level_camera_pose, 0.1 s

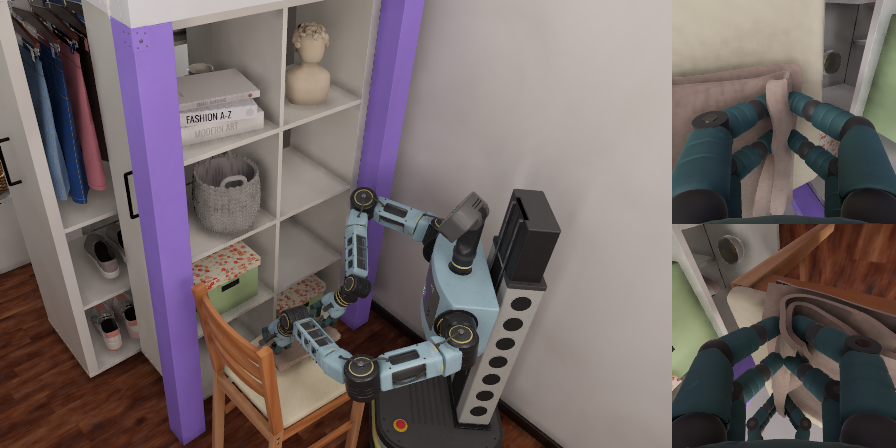R 64 1450 1359, -53 84 12, 59 46 -66, 3, tips 18 -7 130, 19 12 130, -19 7 132, -19 -8 132. L -75 1454 1252, -31 89 34, -59 -46 66, 1, tips 20 8 128, 19 -9 130, -19 -9 129, -19 7 129. Camera 1955, 5 61 79, 100 -9 0
R516863590447584512559546434003t500500500i500500500m500500500r500500500 L481864563469589534441454566001t500500500i500500500m500500500r500500500

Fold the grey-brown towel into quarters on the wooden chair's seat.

R516862590447584512559546434000t500510496i500486494m500482490r500519490 L481863563469589534441454566000t499482490i500532478m500530480r500470480
